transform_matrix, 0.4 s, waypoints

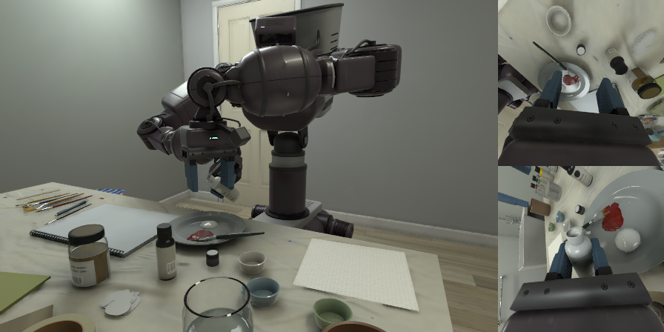R 580 70 107, 77 45 -46, 3 -74 -67, 33. L 743 167 173, 1 0 -100, 87 -50 1, 58. Camera 1169 529 318, -83 -53 -20, -54 84 -1
right matrix: 0.640 0.031 0.768 0.580 -0.501 -0.740 0.448 0.070 0.582 -0.672 -0.458 0.107; gripper: 0.033
left matrix: 0.498 0.867 0.007 0.743 0.867 -0.498 0.000 0.167 0.004 0.006 -1.000 0.173; gripper: 0.058

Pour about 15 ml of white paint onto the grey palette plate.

right matrix: 0.326 0.585 0.742 0.588 -0.173 -0.735 0.656 0.070 0.929 -0.343 -0.138 0.135; gripper: 0.025
left matrix: 0.498 0.867 0.006 0.743 0.867 -0.498 0.001 0.167 0.004 0.005 -1.000 0.173
